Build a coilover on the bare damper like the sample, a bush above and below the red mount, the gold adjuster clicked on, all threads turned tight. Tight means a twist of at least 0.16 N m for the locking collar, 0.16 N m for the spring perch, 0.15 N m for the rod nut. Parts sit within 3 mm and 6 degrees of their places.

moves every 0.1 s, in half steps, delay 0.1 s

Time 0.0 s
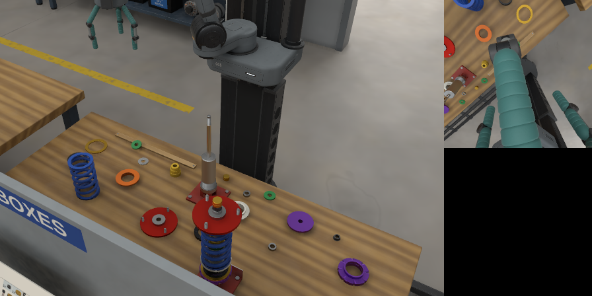C541 R423674579500600501414500550128e480601593

hold
R508500504
R522500511
R541500518
R559500527
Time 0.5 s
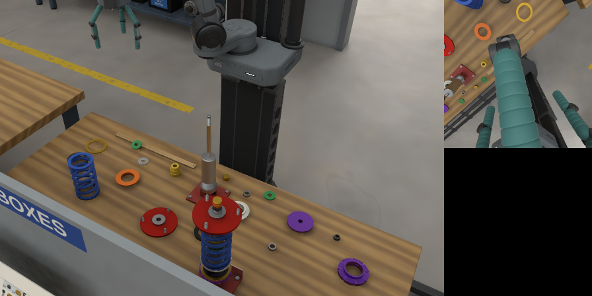C541 R427674581500600500414500550128e485600594

R569500533500500500500
R572498534500500500500
R563500529
R548500523
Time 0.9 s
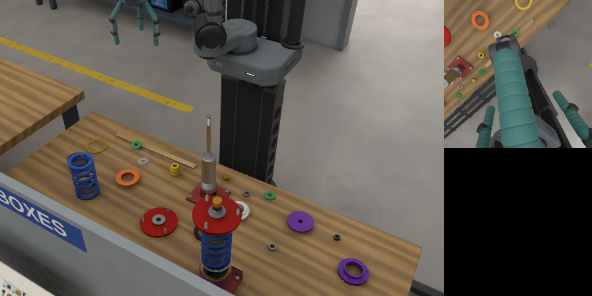C541 R442674587499600499414499550128e501599597

R527500514
R511500507
hold
hold
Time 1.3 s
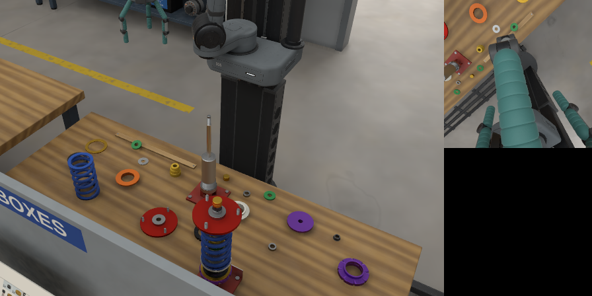C541 R445674589500600500414500550128e504600598

hold
B500503500
B500510500
B500520500
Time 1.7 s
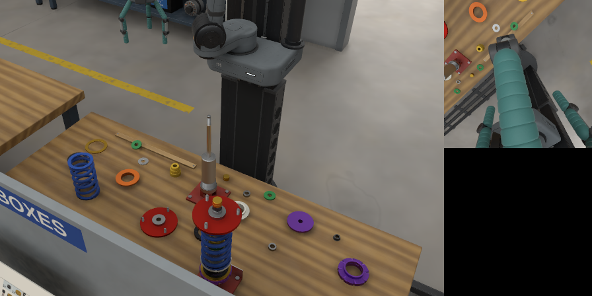C541 R446674589500600500414500550128e505600597

B500531500
B500540501
B500548501
B500555500
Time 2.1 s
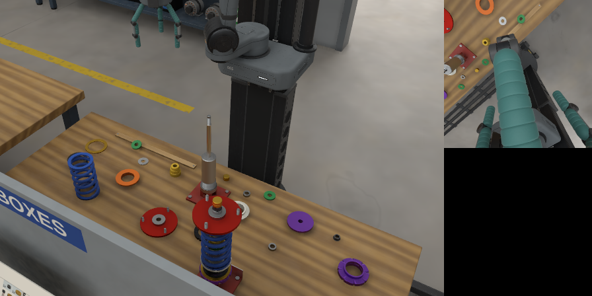C541 R461674580500600500413500550128e519600589

B500561500
B501565501
B501567501
B500568501
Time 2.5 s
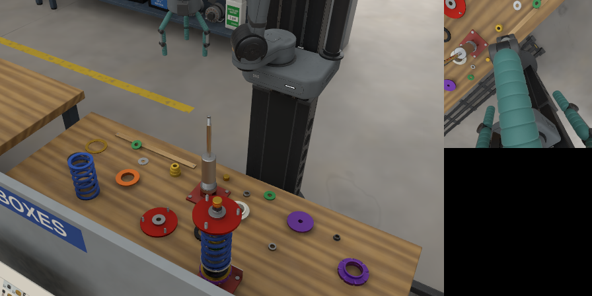C541 R485674566500600500413500550128e543600575

B500568500
B500566500
B500562501
B501557501
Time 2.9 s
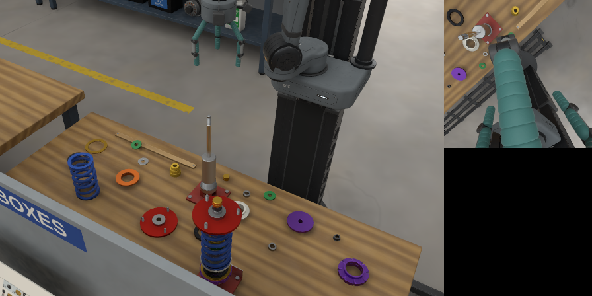C541 R510674552500600500413500550128e568600561

B501551500
B500543500
B500535501
B500525501
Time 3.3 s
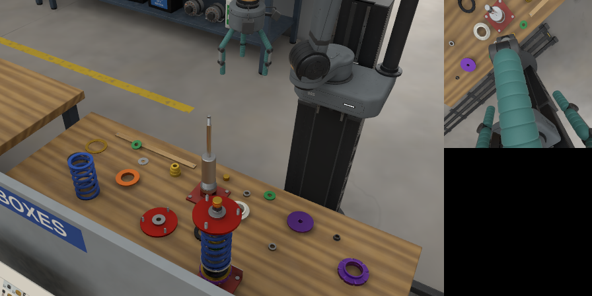C541 R526674542500600500413500550128e585600551

B500514500
hold
hold
hold
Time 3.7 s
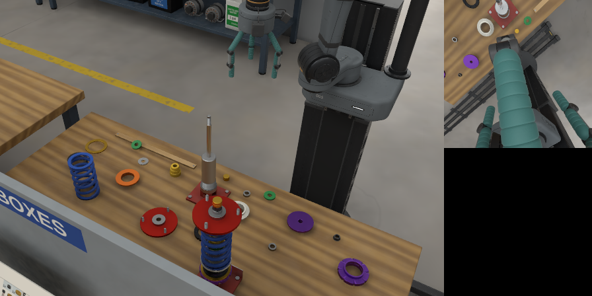C541 R529674540500600500413500550128e588600549

hold
hold
hold
hold
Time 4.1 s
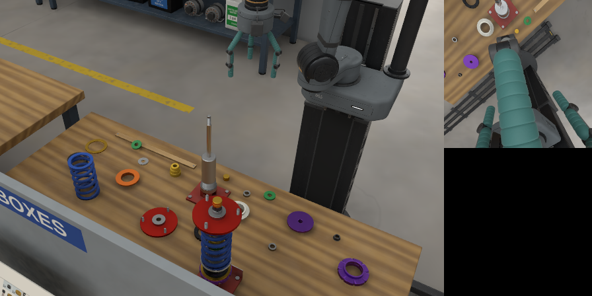C541 R529674540500600500413500550128e588600549

hold
R500504500
R500514500e500514500
R500528500e500530500
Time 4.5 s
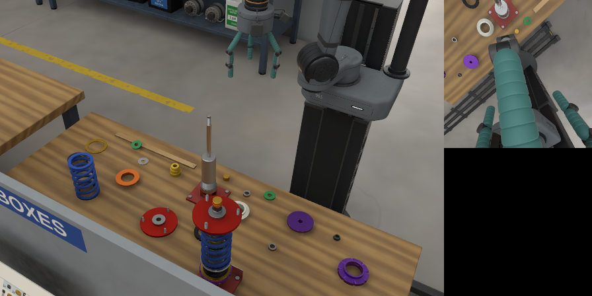C541 R529675540500600500413500550128e588601549

R500540500e500542500
R500550500e500544500
R502552499e500544500
R500548500e500542500
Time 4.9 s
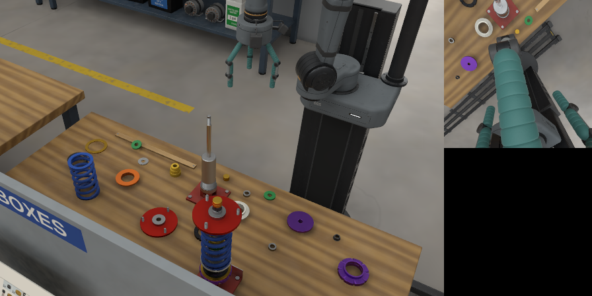C541 R529686540500600500413500550128e588610549

R500544500e500542500
R500542500e500542500
R500542500e500542500
R500540500e500542500
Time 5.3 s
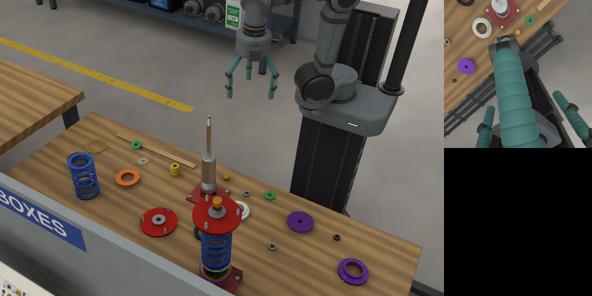C541 R529695540500600500413500550128e588619549

R500540500e500542500
R500542500e500542500
R500540500e500542500
R500540500e500542500
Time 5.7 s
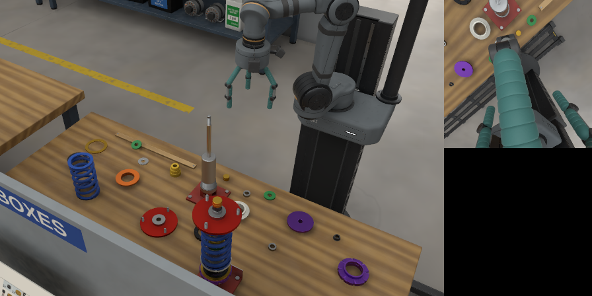C541 R529704540500600500413500550128e588628549

R500540500e500542500
R500536500e500542500
R500524500e500538500
R500512500
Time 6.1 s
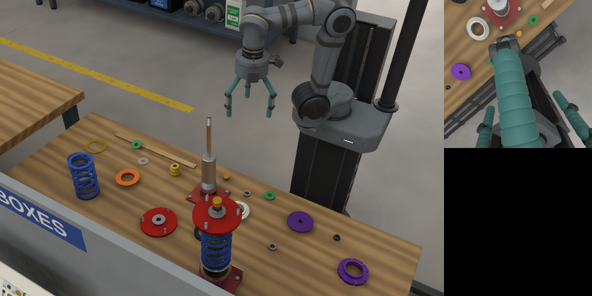C541 R529711540500600500413500550128e588637549

hold
hold
hold
hold
R500516484500498500485
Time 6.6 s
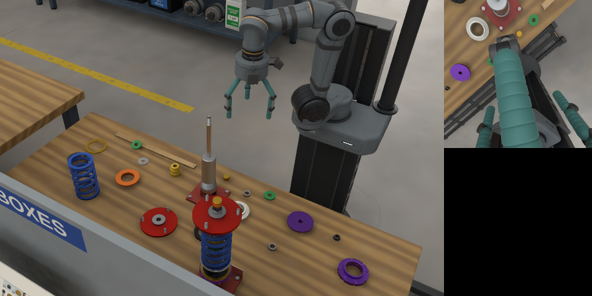C541 R529712540500600500413500550128e588637549

R502534467
R501552448500496500500
R501566435500492500500
R500572428498490501500
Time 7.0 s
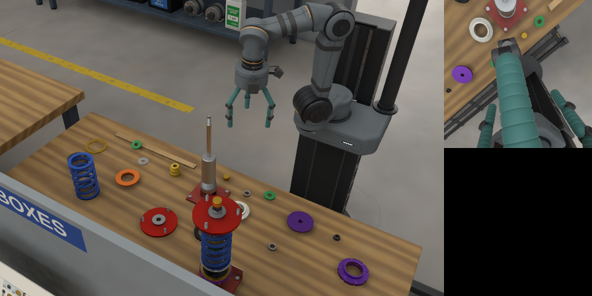C541 R529720532501600501412500548114e585637546

R499572423498490501500
R496570423498490501500
R494570423498488501500
R490566418497486503500
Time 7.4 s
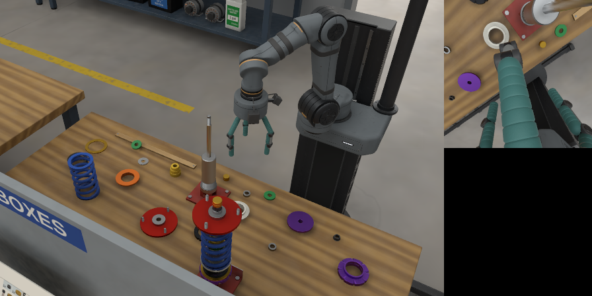C541 R529736516501600501409501541113e576638537

R484560417497484503500
R476556417497480503500
R466554417497474503500
R452552423497472503500
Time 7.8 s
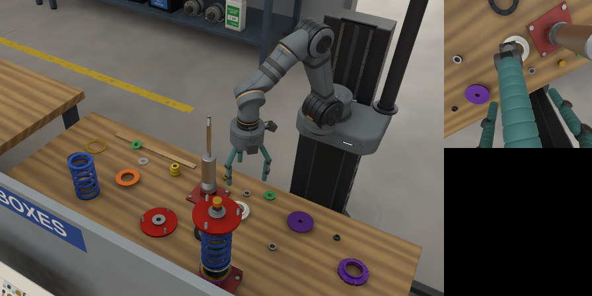C541 R525749499501600501404501528113e564644524

R443554433498472501500
R435558442498472501500
R434558451497472503500
R442548464497476503500
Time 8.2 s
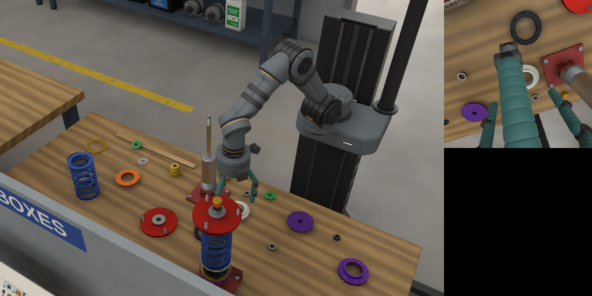C541 R513761485501600502400501508113e549655513

R455536477497484503500
R474518487497492503500
R489504496497496503500
hold
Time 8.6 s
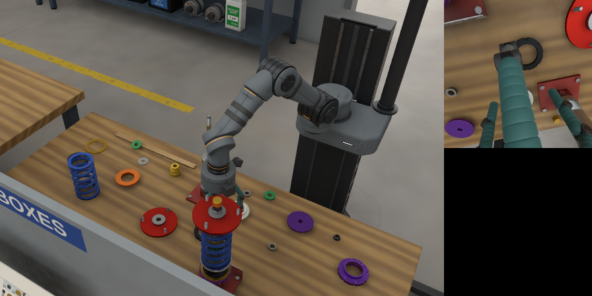C541 R505768481501600501400501498113e544660510

hold
R496526495498508501500
R495552494500518500500
R492568494500524500500
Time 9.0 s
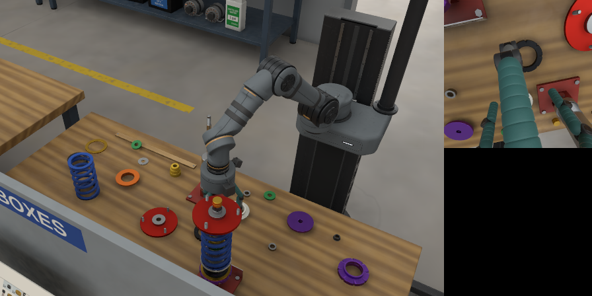C541 R505771480500600500400500501113e542663509

R491572492500522500476
R493564495498514501500
R497548497498508501500
R499524498
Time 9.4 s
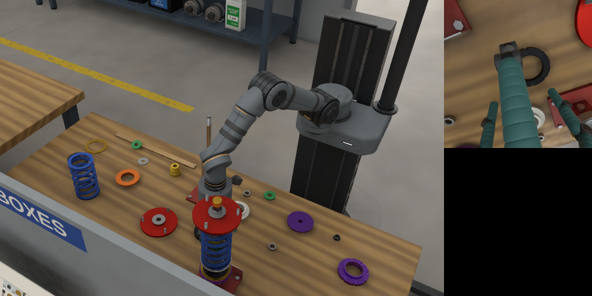C541 R504785479500600501401500514107e538672505

R500508500
hold
hold
R500478500
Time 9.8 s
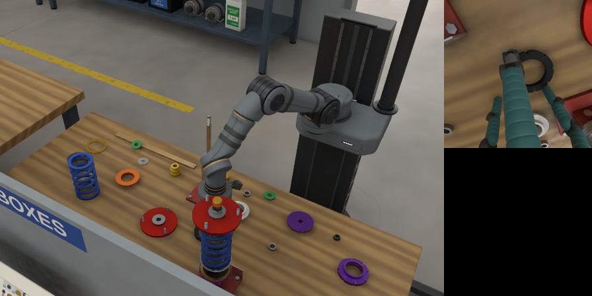C541 R504787479500600500401500515092e538672505

R500452503
R499424508500504500500
R500408516500510500500
R500398518500512500500
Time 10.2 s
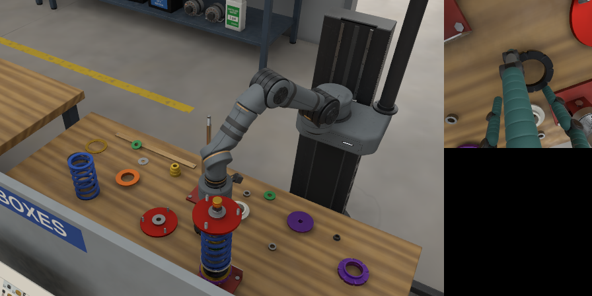C541 R504775480500600500402500517091e542663509

R499394521500512500500
R499394521502514499500
R499396521502514499500
R501396520503512500500
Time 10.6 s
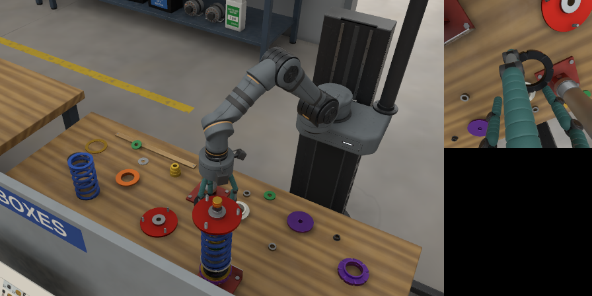C541 R503753485499600500404499527092e548653517

R499394521503512500500
R501394520500514500500
R499396521500514500500
R498396523502512499500
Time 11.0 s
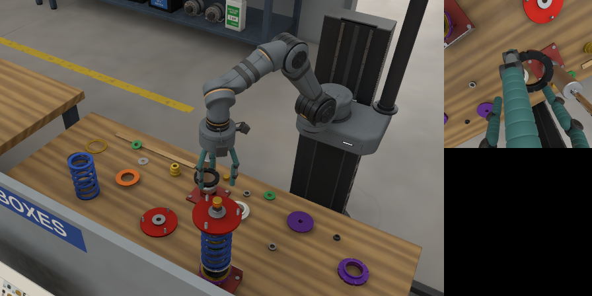C541 R503730489498600500407498536092e553647524

R499396524502512499500
R500398528502514499500
R499398534502516499500
R498406545502518499500
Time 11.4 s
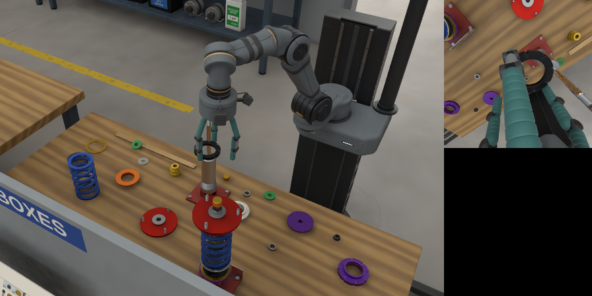C541 R503707495498600501411498545092e552646528

R499420555503518500500
R500444567501518502500
R501470571500518500500
R500486567502516499500
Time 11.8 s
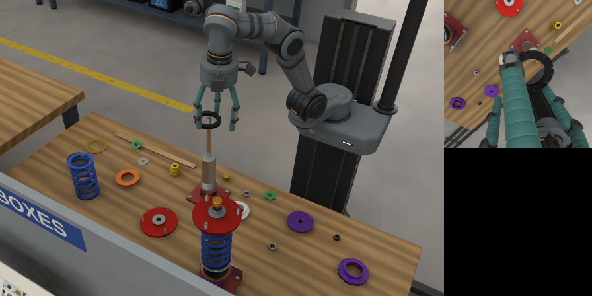C541 R503692507497600501418497557091e551643536

R500494554502512499500
R500498531503506500500
hold
hold
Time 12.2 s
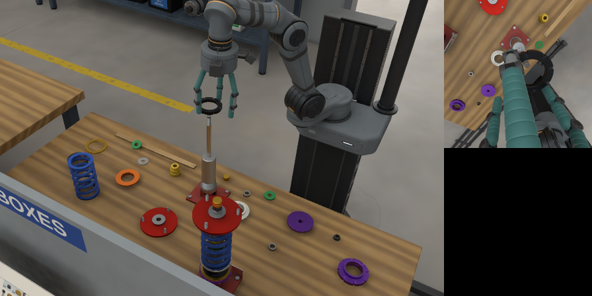C541 R503691517497600502422496562092e553642540

hold
hold
R502520499
R502542499501502502500e526496491
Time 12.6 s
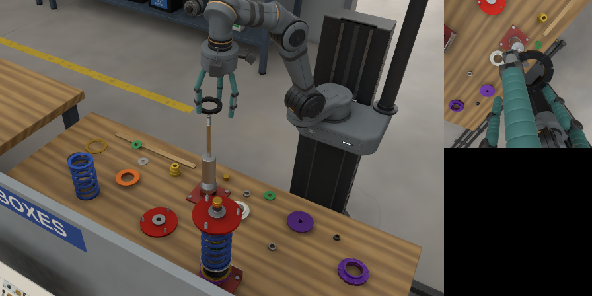C541 R503691517497600502422496562091e554641540

R503566497505502506500
R503582497510500512500
R503592497514500517500
R500594497512500518500
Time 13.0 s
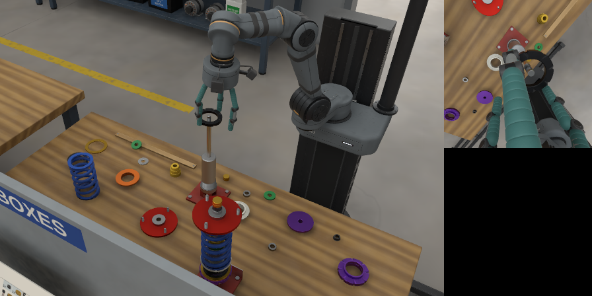C541 R504707516492599507422489562092e564640536

R500592497510500515500
R502590499507500512500
R500574500506500508500
R500552500
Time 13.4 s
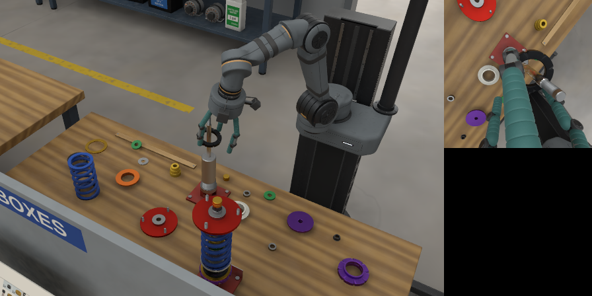C541 R504727516482597515424477561091e567640533

R500526500
R501508502
hold
hold
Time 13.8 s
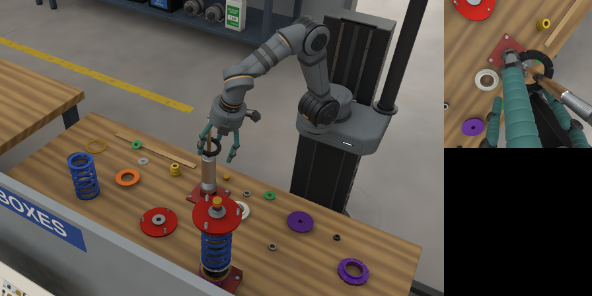C541 R504732516482597515424476561092e567641532

hold
R499514498501500502500
R499528498
R500536497501500502500
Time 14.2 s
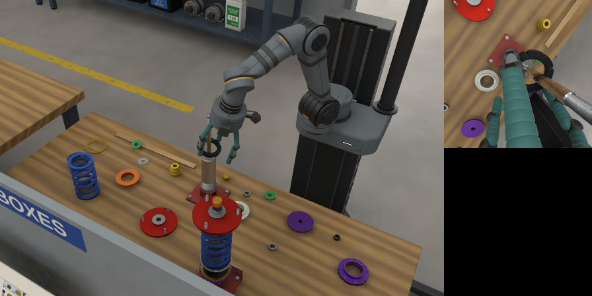C541 R504735516481597516424475561091e566641531

R500532497
R502526499501500502500
R500518500
R498514501
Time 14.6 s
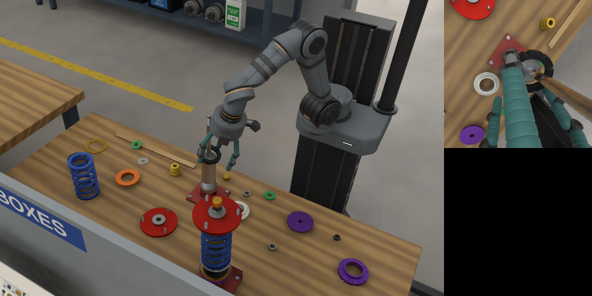C541 R504741515480597517425474560091e564642529

R495510504
R494506505
R494504505
R495506504
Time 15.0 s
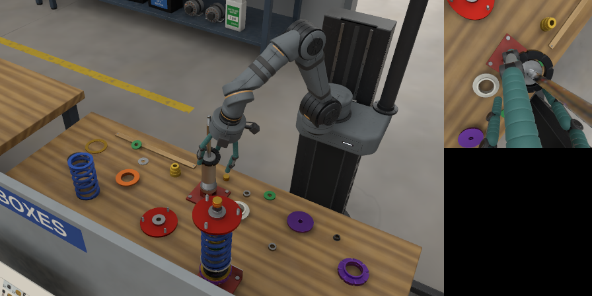C541 R503742516480597516425474561092e563642529

R497508503
R498508501
R500508497
R500512497
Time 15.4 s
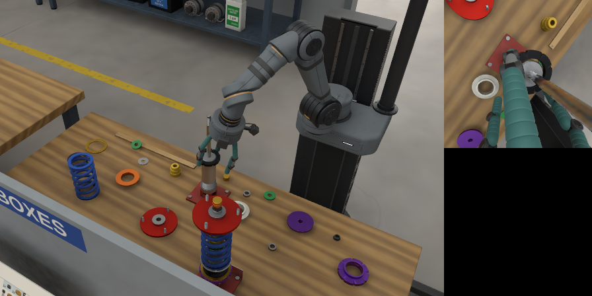C541 R503744516480597516425474561091e563643529

R502514499
R502516499
R502518499
R500528500
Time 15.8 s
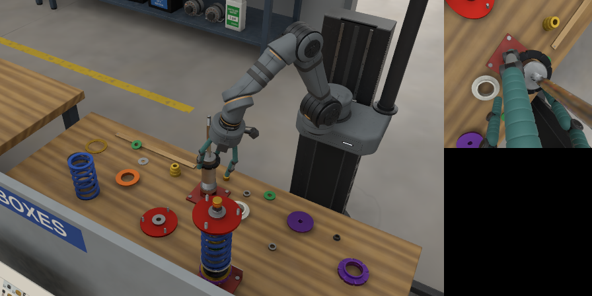C541 R503748516480597517425474561091e561644527

R501540502
R500558500
R500568500497500500500
R500568500
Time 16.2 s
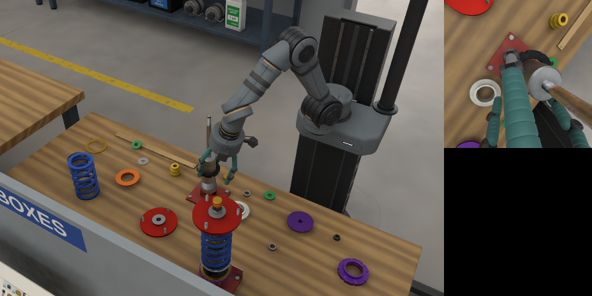C541 R503760516481597516425475561091e556647524

R500558500
R502542499
R502530499
R499528498
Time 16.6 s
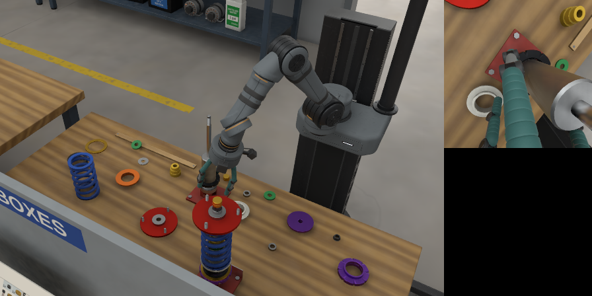C541 R504770516481597516425475561091e551652521

R499524498
R500512500
R499502498
hold
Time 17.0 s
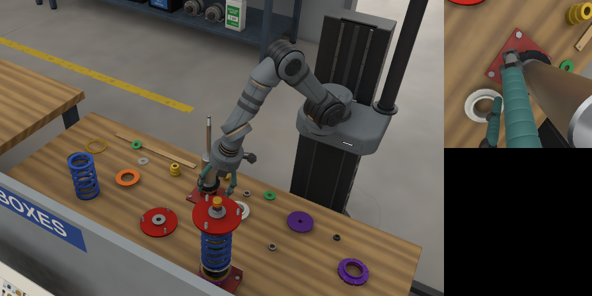C541 R504773516481597516425475561091e549653520

hold
R495500497500514500500
R492500494500534500500
R487500490500560500500
R481500487499582498500
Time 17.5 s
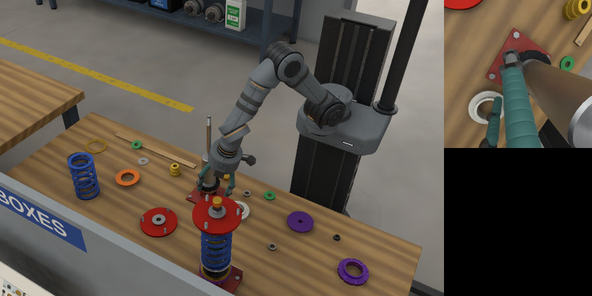C541 R503773515484597519436475573091e547656518

R478500489499592498500
R477502493498594501500
R475502497500596503500
R476502502498594501500
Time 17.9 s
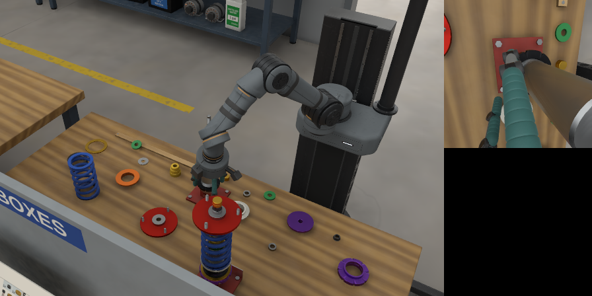C541 R498773514501597526498474597091e537665516

R477500506497594503500
R478500508498594504500
R479502512498596504500
R481502515500596503500
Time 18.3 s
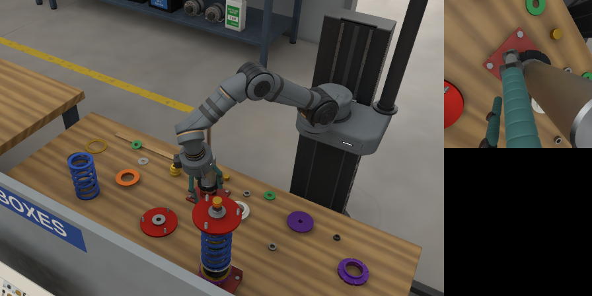C541 R494773515517597519562474574091e527672521

R487500519500596503500
R490500519500596503500
R494500521500594503500
R499500521500594503500
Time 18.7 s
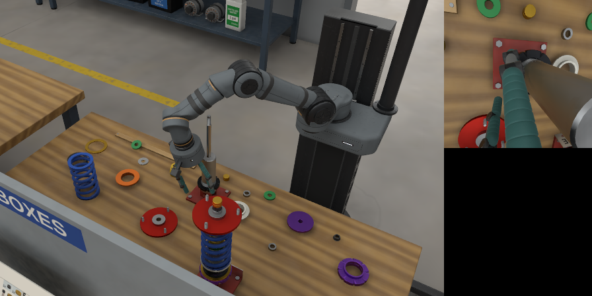C541 R491773519525597503596475514091e523673530

R504500520500596500500
R506500521500596500500
R511500517500596500500
R514500514500596500500
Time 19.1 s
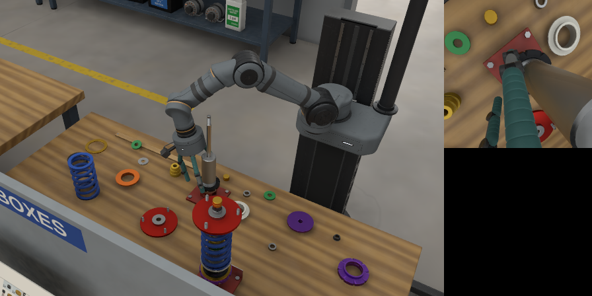C541 R492773524520597486581476446091e528669539

R516500510499594498500
R516500507499588498500
R513500503500568500500
R507500499502546499500e530496499
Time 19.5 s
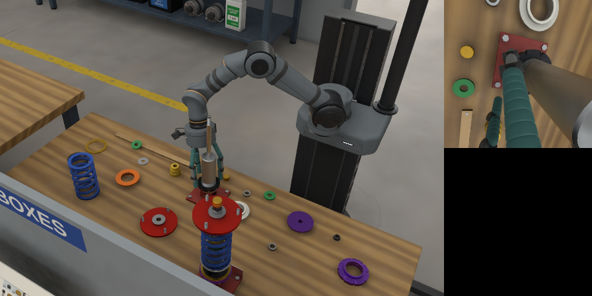C541 R496773527507597476530475408091e538664542

R502500499502522499500
R497500497500506500500
hold
hold
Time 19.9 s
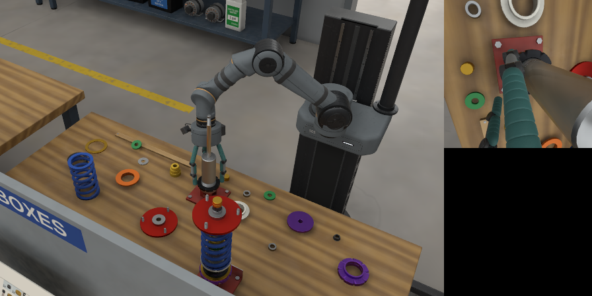C541 R497773527504597476515475404091e540664542

R496500498500500500514
hold
hold
hold
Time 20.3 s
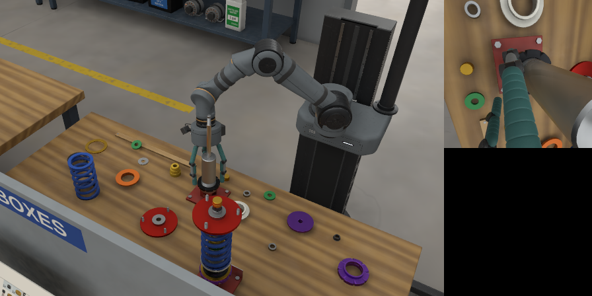C541 R497773527504597475515475404099e540664542

hold
R502500499
R502500499500496500500
R500500497500482500500
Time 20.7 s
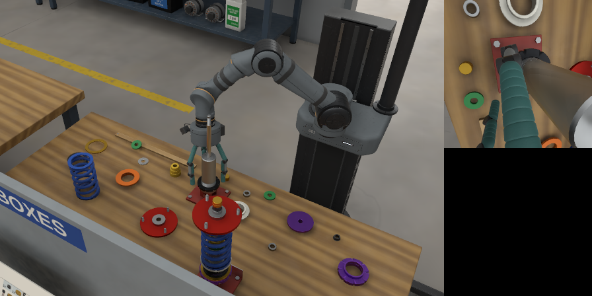C541 R497773527504597475515475404105e540664542

R495500497503462500500
R486500493503434500500
R483500488500412500500
R482500484500400500500
